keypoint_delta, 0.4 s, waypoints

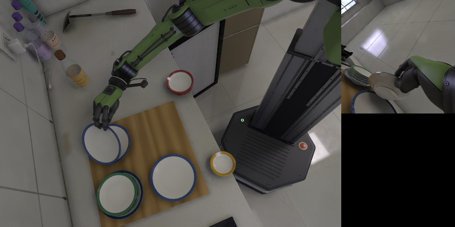R -310 726 302, -31 62 -72, -25 -79 -57, 0, tips 16 45 121, 25 56 125, 4 57 125, -10 43 55. Base. Camera 1254, -10 90 42, 99 11 0

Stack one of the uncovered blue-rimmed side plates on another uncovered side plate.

R512540519500498499500498500t501520491i495483492m500481488r500499501 B500500500
